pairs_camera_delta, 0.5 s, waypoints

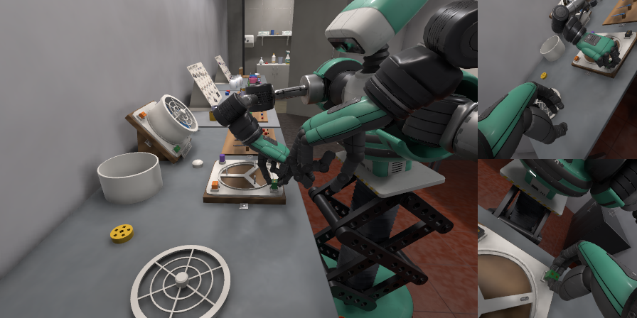R 96 57 636, 5 91 41, 100 -2 -9, 11, tips 16 33 124, 23 59 125, 6 58 125, -10 43 56, -22 41 51. L 127 32 364, 2 90 44, 87 20 -44, 24, tips 15 -27 124, 24 -67 125, 6 -66 125, -10 -41 66, -21 -39 60. Camera 1237, -1 -90 -43

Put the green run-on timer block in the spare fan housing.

R: position x=+0 y=+2 z=-1 rotation rx=+0.1 ry=-2.3 rz=-1.6 grip=-11 thumb thumb_x=+1 thumb_y=+12 thumb_z=-3 index index_x=-1 index_y=-7 index_z=-2 middle middle_x=+0 middle_y=-6 middle_z=-3 ring ring_x=+0 ring_y=+0 ring_z=+0 little little_x=+1 little_y=+0 little_z=+0 | L: position x=+0 y=+0 z=+0 grip=+1 thumb thumb_x=+0 thumb_y=+1 thumb_z=+0 middle middle_x=+0 middle_y=+0 middle_z=+0 little little_x=+0 little_y=+0 little_z=+0
